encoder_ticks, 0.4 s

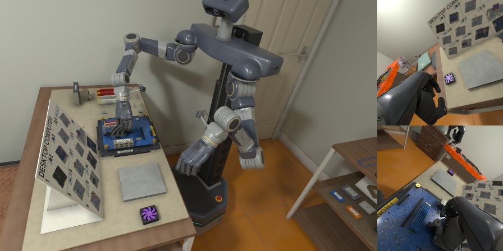R joints 47 87 -107 95 107 -41 -37, 463 -95 77, 0 0 -100, 27 96 0, 10, tips 16 29 107, 18 64 108, 7 44 74, -10 40 66, -21 39 59. L joints 72 45 -46 116 46 -102 4, 432 353 182, 0 0 -100, -100 0 0, 4, tips 18 -33 107, 18 -61 108, 6 -43 74, -10 -40 66, -21 -39 59. Torso joints 540. Base. Camera 835 772 797, -54 -61 -58, -80 58 14
2578,3037,831,3132,3268,1580,1625,10,16,29,107,18,64,108,7,44,74,-10,40,66,-21,39,59,2865,2556,1523,3369,2574,892,2098,4,18,-33,107,18,-61,108,6,-43,74,-10,-40,66,-21,-39,59,540,0,0,2048

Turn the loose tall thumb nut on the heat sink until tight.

2581,3001,878,3090,3337,1455,1426,9,18,30,106,17,63,108,7,43,74,-10,40,65,-21,39,60,2863,2558,1524,3367,2575,892,2099,3,18,-33,107,18,-60,108,6,-43,74,-10,-40,66,-20,-40,58,539,0,0,2048
